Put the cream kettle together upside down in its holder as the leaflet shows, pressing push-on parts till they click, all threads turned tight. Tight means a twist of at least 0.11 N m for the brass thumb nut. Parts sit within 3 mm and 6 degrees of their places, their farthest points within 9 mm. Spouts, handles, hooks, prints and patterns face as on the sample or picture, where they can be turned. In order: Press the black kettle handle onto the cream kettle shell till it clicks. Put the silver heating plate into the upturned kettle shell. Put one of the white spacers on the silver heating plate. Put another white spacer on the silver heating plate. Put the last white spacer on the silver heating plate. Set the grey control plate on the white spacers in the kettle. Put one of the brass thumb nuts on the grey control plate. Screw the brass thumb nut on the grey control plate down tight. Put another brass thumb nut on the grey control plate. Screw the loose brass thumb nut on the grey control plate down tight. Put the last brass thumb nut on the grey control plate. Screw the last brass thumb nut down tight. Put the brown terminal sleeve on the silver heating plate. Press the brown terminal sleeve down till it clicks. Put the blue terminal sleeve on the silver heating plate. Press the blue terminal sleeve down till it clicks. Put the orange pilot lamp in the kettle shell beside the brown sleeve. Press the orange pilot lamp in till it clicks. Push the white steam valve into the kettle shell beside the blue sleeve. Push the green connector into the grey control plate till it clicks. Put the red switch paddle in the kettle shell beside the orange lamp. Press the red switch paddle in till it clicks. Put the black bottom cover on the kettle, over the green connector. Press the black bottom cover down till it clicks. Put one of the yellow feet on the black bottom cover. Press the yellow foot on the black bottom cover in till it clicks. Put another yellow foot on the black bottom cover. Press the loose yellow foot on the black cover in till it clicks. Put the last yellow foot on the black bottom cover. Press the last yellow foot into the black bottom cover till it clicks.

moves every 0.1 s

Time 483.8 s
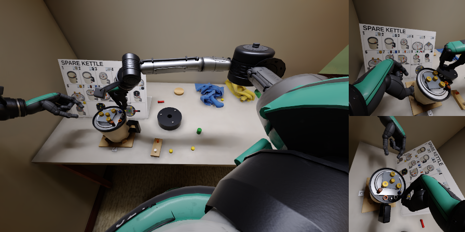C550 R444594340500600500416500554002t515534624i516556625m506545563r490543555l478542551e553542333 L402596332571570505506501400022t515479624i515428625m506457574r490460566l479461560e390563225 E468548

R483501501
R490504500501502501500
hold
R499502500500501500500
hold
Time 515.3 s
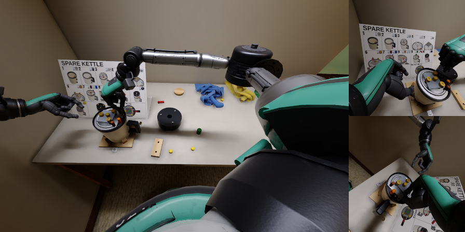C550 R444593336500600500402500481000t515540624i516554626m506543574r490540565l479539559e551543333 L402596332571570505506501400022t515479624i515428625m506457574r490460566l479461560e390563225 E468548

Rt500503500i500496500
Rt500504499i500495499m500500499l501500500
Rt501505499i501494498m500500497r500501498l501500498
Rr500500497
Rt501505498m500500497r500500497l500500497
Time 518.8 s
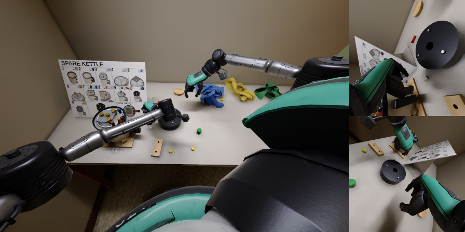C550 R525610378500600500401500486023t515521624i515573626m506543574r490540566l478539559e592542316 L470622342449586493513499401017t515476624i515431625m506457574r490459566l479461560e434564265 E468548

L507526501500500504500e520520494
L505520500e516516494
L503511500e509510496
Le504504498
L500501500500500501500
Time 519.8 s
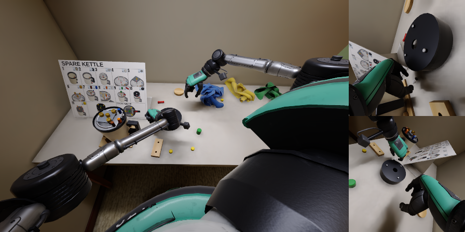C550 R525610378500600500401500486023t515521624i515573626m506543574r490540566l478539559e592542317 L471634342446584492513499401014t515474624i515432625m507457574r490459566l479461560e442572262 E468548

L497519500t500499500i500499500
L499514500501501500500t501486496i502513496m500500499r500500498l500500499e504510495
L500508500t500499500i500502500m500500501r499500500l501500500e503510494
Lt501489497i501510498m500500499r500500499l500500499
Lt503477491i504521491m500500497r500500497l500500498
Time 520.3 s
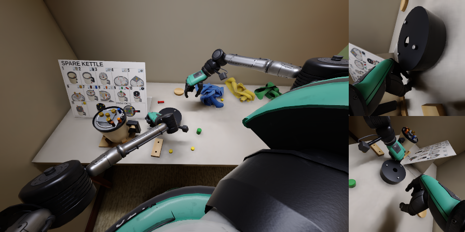C550 R525610378500600500401500486023t515521624i515573626m506543574r490540566l478539559e592542317 L471638342446584493512500401000t515464622i516440624m507457573r490460565l479461559e443576260 E468548

Lt502482493i503518493l501500497
Lt501493498i501507498m500500497r500500497
Lt500503501i498499501m500500497r500500497l501499498
L500501500i499498501m500500497l500500498
Lt501501501i499500500m500500497r500500497l500500498
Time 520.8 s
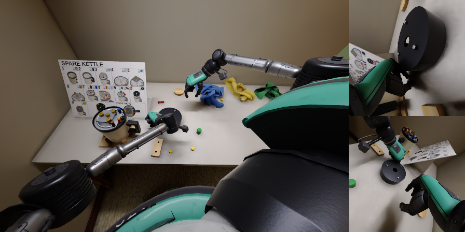C550 R525610378500600500401500486023t515521624i515573626m506543574r490540566l478539559e592542317 L471638342446584494512500401001t515465623i516440624m507457568r490460561l479460555e443576260 E468548

Lt501498500i500501500m500500497l500500498
Lt501496499i500502499m500500497r500499497l500499498
Lt501495499i500504499m500500497l500499498
Lt501495499m500499498l500499498
Lm500499498r499499498
Ll500499499
L499499500m500499499r500499499
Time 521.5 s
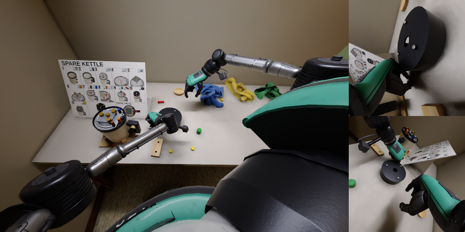C550 R525610378500600500401500486023t515521624i515573626m506543574r490540566l478539559e592542317 L471638342446584494512500401001t515464623i516441624m507455563r490458556l478459551e443576260 E468548

L500492500r500499499
L501483499501500498500
L505476499503498494500i501505499
L508475498505496491500
L511479497507495488500t501495499
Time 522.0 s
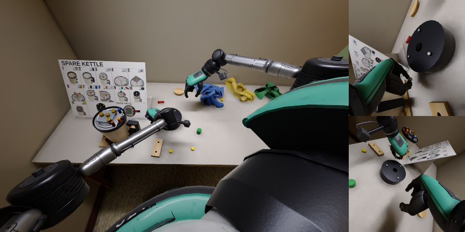C550 R525610378500600500401500486023t515521624i515573626m506543574r490540566l478539559e592542317 L474629342454589496515504401001t515464623i516441624m507455563r490457556l478458551e439575260 E468548

L513484496508494486500
L513489495508494484500e488502496
L514492495508494484500t501494498i501506498e487499497
L513494495507494484500e489501496
L513496495507494484500e491502495
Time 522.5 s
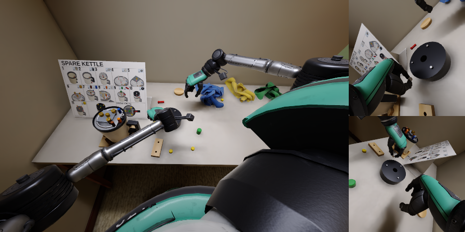C550 R525610378500600500401500486023t515521624i515573626m506543574r490540566l478539559e592542316 L482625340480598506528512405000t516463623i516441624m507455563r490457556l478458551e434576257 E468548

L513497495508494484500e490502495
L513498495508494485500e492505493
L514499495507494484500e495510490
L513499495507494484500e496512488
L513500495508494484500
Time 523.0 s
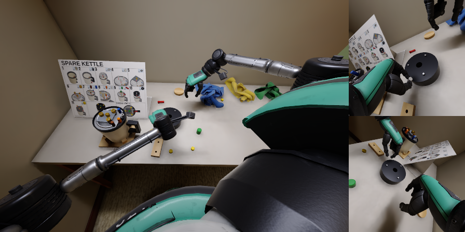C550 R525610378500600500401500486023t515521624i515573626m506543574r490540566l478539559e592542316 L489624338506598520542515411000t516463623i516441624m507455563r490457556l478458551e430580253 E468548

L513500495508495484500
L513500495508494484500
L513500495508494484500
L514501495508494485500
L514501495508494485500e502511486
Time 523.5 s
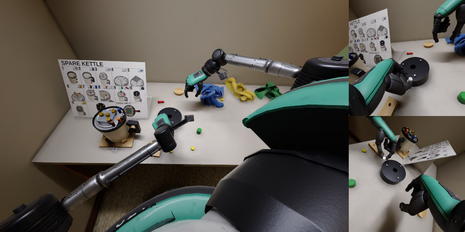C550 R525610378500600500401500486023t515521624i515573626m506543574r490540566l478539559e592542316 L497624336530589536556514418000t516463623i516441624m507455563r490457556l478458551e430587245 E468548

L514502495508494484500
L513503495508494484500
L513504495508494484500
L514504495508494484500
L514506495508495485500
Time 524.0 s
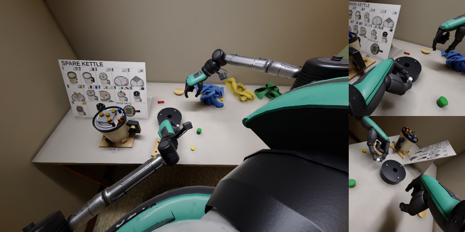C550 R525610378500600500401500486023t515521624i515573626m506543574r490540566l478539559e592542317 L505625335548571551567508426000t516463623i516441624m507455563r490457556l478458551e434594237 E468548

L513507495507495486500e509510487
L511510496506495487500
L510514497505496489500e514510485
L507517498504497492500
L505517498503498495500
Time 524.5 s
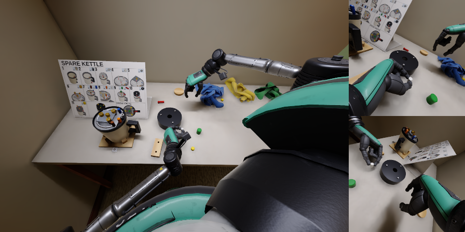C550 R525610378500600500401500486023t515521624i515573626m506543574r490540566l478539559e592542317 L510632333556556561573502432000t516463623i516441624m507455563r490457556l478458551e440599230 E468548

L502513499
L501508500
hold
hold
hold
L499501500
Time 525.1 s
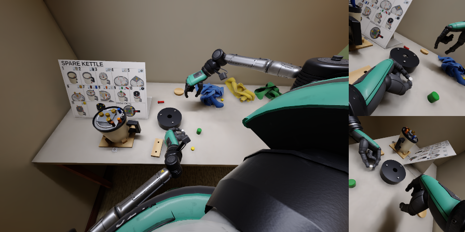C550 R525610378500600500401500486023t515521624i515573626m506543574r490540566l478539559e592542317 L511634333556555562573501432000t516463623i516441624m507455563r490457556l478458551e442599229 E468548

L499503500
L499505500
L500505500
hold
L500502500
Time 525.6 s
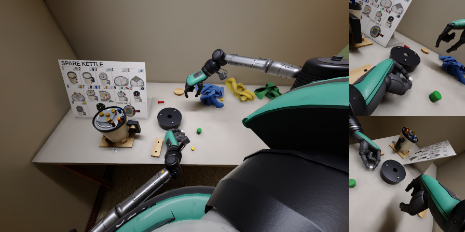C550 R525610378500600500401500486023t515521624i515573626m506543574r490540566l478539559e592542317 L511636333556555562573501432000t516463623i516441624m507455563r490457556l478458551e442600228 E468548

L500502499
hold
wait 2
Lt500497499i500503499
R500499500 Lt499500500i500501500
Lt500501500i500499500
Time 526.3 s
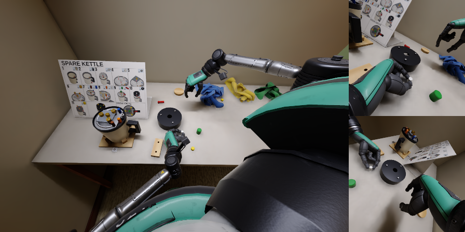C550 R525610378500600500401500486023t515521624i515573626m506543574r490540566l478539559e592542317 L511637333556555562573501432001t516464623i516441624m507455563r490457556l478458551e442600228 E468548

Lt500502500i500498500
Lt500502500i500498500
Lt500503500i500497500
Lt500510501i500491501m500502503r500500503l500501503
Lt499510501i499492501m500501506r500501503l500502504
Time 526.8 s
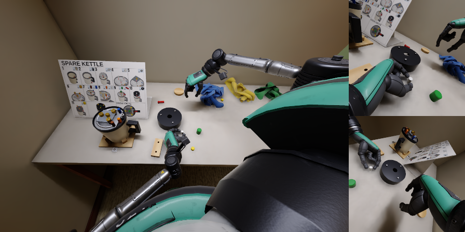C550 R525610378500600500401500486023t515521624i515573626m506543574r490540566l478539559e592542317 L511637333556555562573501432011t516471624i516434625m507456564r490458557l478459552e442600228 E468548

Lt499509501i499494501r500502507l501502508
Li499497500m499500506r500500504l501502507
Lm499500506r500500504l500500506
Lm500500502r500500502l500500506
Lm500500502r500500502
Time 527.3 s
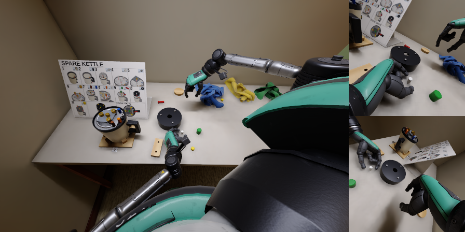C550 R525610378500600500401500486023t515521624i515573626m506543574r490540566l478539559e592542317 L511637333556555562573501432020t515477625i515429625m506456572r490459564l479461562e442600228 E468548

Lm500500502r500500502
Lr500501501
Lr500501501l500499500
R498501496
R496504490
R494507481 L498499499
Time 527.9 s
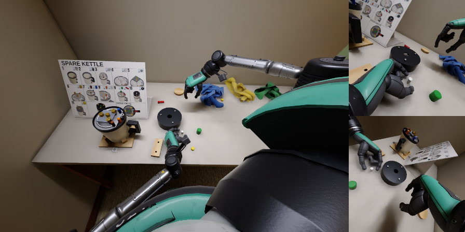C550 R524611375500600500401500486023t515521624i515573626m506543574r490540566l478539559e593542316 L511637333556555562573501432020t515477625i515429625m506457574r490460566l479461562e442600228 E468548

R492509474 L496496496l499500500
R490510467 L493489493l499500499
R488512461500499500500 L490479488e483500492
R487513458 L486474489l500500498e478498493
R487514457499499500500 L485474494500502500500e477495497
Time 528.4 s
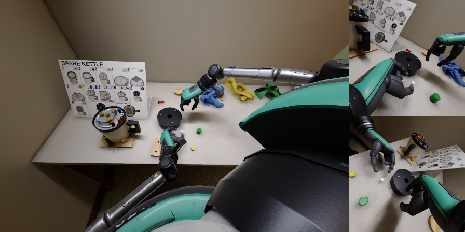C550 R518617356500600501401500485023t515521624i515573626m506543574r490540566l478539559e599539311 L506628329556555562573501432020t515477625i515429625m506457574r490460566l478461561e436599225 E468548

R487513459499499501500 L479474499500505501500
R488513462 L470473501499507502500l501500499
R489511467500499500500 L462471501499508503500
R491509472500499500500 L458469501499509503500e451475500
R493507478 L456468501499510503500e449469500
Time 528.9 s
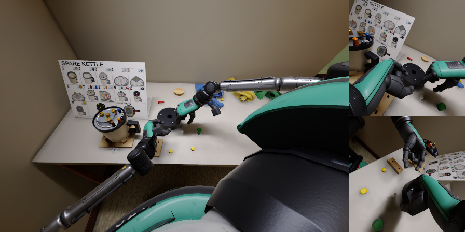C550 R513623339499600500401500483023t515521624i515573626m506543574r490540566l478539559e602538308 L489614329561558553564503423020t515478625i515429625m506457574r490460566l479461560e417592225 E468548

R495506483 L456468502499510503500e451464499
R497503489500499500500 L456468502499510503500
L456468501499510503500
L455470501498511503500
L455471501498511503500
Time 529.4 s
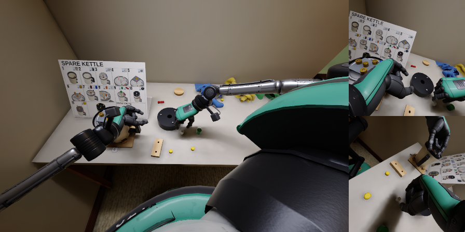C550 R512624335499600500402500482023t515521624i515573626m506543574r490540566l478539559e602538308 L466598329567563540548505413020t515478625i515429625m506457574r490460566l479461560e394572222 E468548

L452475501498511503500
L450482501498511504500e473445489
L450489501498511504500
L454495501498510503500
R500500500 L457498501498509503500e492469494
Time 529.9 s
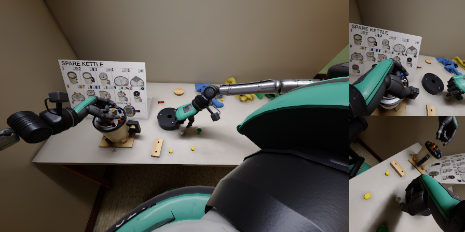C550 R512624335499600500402499482023t515521624i515573626m506543574r490540566l478539559e602538308 L442591329569568526531504405020t515478625i515429625m506457574r490460566l479461560e382546217 E468548

L457499501498509503500e497491494
L457500501498510503500
L455501500498511503500
L451500501499512504500
L450501501499512504500
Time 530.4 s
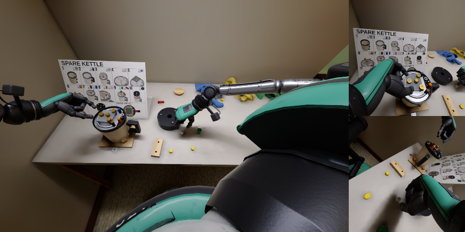C550 R512624335499600500402500482023t515521624i515573626m506543574r490540566l478539559e602538308 L417591328568573511513503401020t515478625i515429625m506457574r490460566l479461560e382547215 E468548

L453503501499511504500
L459504500499510503500
L465504500499509503500
L471504500499507503500
L478503501499505502500e504497514
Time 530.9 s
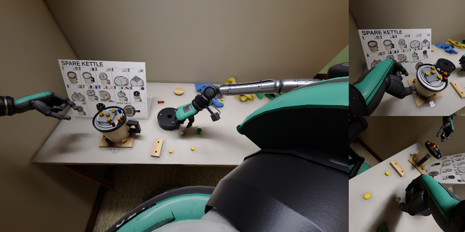C550 R512624335500600500402500482023t515521624i515573626m506543574r490540566l478539559e602538307 L398593328565576499497501400020t515478625i515429625m506457574r490460566l479461560e384550222 E468548

L486502501
L494501500500501501500
hold
hold
hold
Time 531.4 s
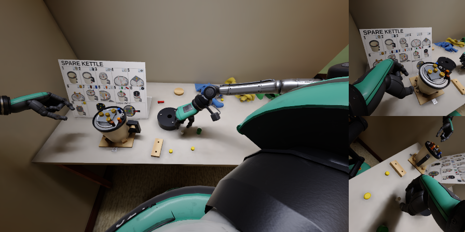C550 R512624335499600500402499482023t515521624i515573626m506543574r490540566l478539559e602538308 L396594328564577498496501400020t515478625i515429625m506457574r490460566l479461560e385549225 E468548

R500510500t500505500i500494500
R501520499
R501524499t500505500i500494500
R501520499t500504500i500494500
R501514500t500504500i500494500 L500499500
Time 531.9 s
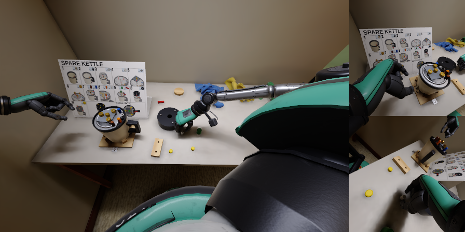C550 R512633335499600500402499482013t515527624i515565626m506543574r490540566l478539559e600542309 L396594328564577498496501400020t515477625i515429625m506457574r490460566l479461560e385549225 E468548

R501509499t500504500i501493500
R500504500t500504500i501493500
Rt500504500i501494500
Rt500505500i501494500
Rt500505500i501493500 L500500500
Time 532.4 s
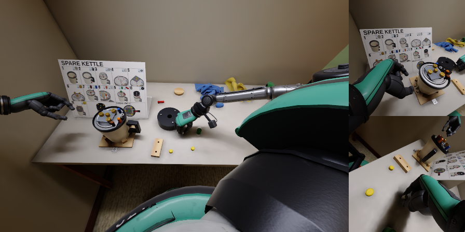C550 R512635335499600500402499482003t515532625i516557627m506543574r490540566l478539559e599543310 L396593328564577498496501400020t515478625i515429625m506457574r490460566l479461560e385549225 E468548

Rt500502499i500495498
Rt501506498i501492497m500500499r500500499l501501499
Rt501511496i501490495m500500497r500500497l501501497
Rt501514496i501493497
Rm500500497r500500497l501500497
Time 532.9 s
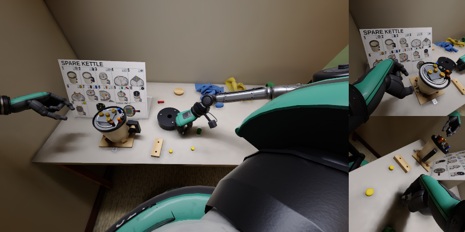C550 R512635335499600500402499482002t515533624i516555626m506543571r490540563l479540556e599543310 L396594328564577498496501400020t515477625i515429625m506457574r490460566l479461560e385549225 E468548

Rt502511497i502491496m500500497r500500497l500500498
R500499500
R500494500i502489496m500500497r500500497l500500498
R498487500
R493479500i501490496m500500497r500501497l500501498
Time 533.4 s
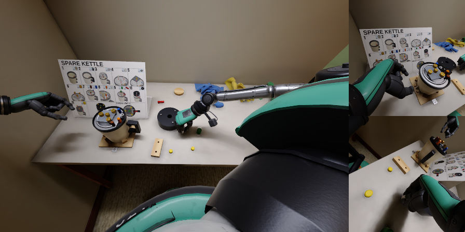C550 R512631335499600500402499482002t515533624i516555626m506544567r491540559l479539553e600542309 L396594328564577498496501400020t515477625i515429625m506457574r490460566l479461560e385549225 E468548

R487473500
R479467500m500500497l500501498
R472463501r499501499l500501499e492497509
R468461501
R466460501m500501498r499501499l500501499
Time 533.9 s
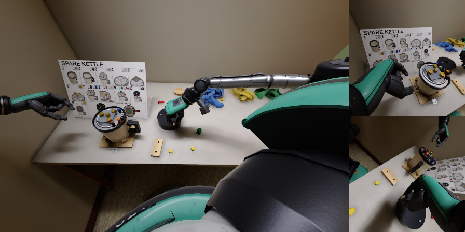C550 R499613335500600500402500482002t515533624i516555625m506544564r490542557l478541551e598540312 L396594328564577498496501400020t515478625i515429625m506457574r490460566l479461560e385549225 E468548

R465461500499500500500
R465461501
R462464502t501510497i502490497r500501499
R459469502
R454478501
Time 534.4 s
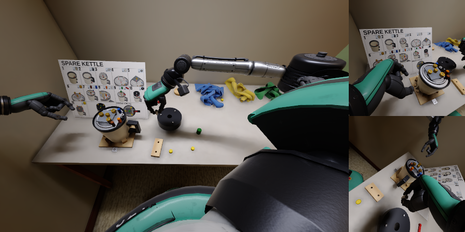C550 R479595336500600500402500482002t515533624i517556626m506545563r490543556l478542551e586542321 L396594328564577498496501400020t515477625i515429625m506457574r490460566l479461560e385549225 E468548

R451487501e458504523
R448495501
R449499501
R454503500
R461505500
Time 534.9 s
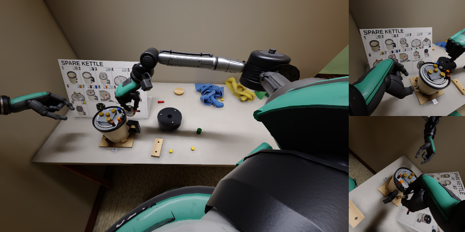C550 R454594336500600499402500482002t515533624i517556626m506545563r490543556l478542551e563545331 L396594328564577498496501400020t515477625i515429625m506457574r490460566l479461560e385549225 E468548

R469506500
R476506500
R483505500
R489503500
R495501500
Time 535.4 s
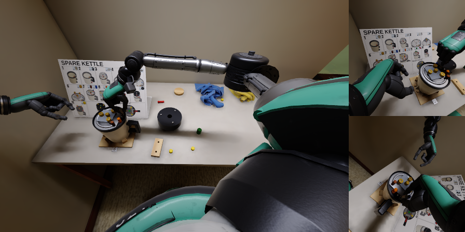C550 R444596336500600499402500482002t515533624i517556626m506545563r490543556l478542551e551547332 L396593328564577498496501400020t515478625i515429625m506457574r490460566l479461560e385549225 E468548

hold
R500500500
hold
R500500500501500500500t502511497i502487495
R500501499503500502500t502516495i502483493
R500501498504500504500
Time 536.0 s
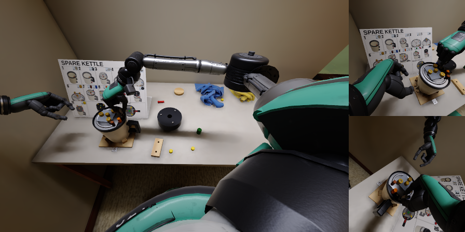C550 R444597336498600502402498482002t515533624i516555626m506545562r490543556l478542551e551547332 L396594328564577498496501400020t515478625i515429625m506457574r490460566l479461560e385549225 E468548

R501503498503500503500t503517494i503482493
R501503499
R500504500
R500504500
R500505500
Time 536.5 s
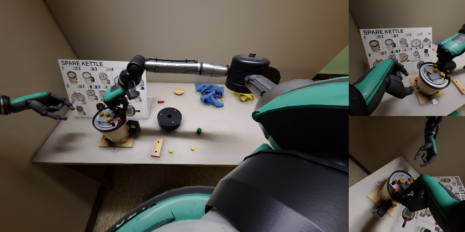C550 R444598335496600504402497482001t516534624i517555626m506545562r490543556l478542551e553548332 L396593328564577498496501400020t515478625i515429625m506457574r490460566l479461560e385549225 E468548

R500505499
R500506499
R501507500e500499500
hold
R500500501500500500500
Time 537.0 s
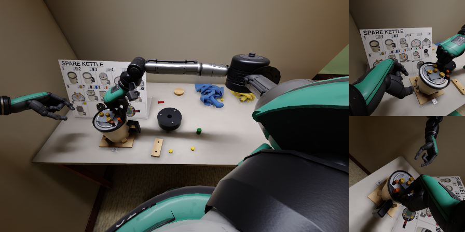C550 R443599336496600504402496482001t516534624i517555626m506545562r490543556l478542551e552548332 L396594328564577498496501400020t515478625i515429625m506457574r490460566l479461560e385549225 E468548

hold
hold
hold
hold
hold
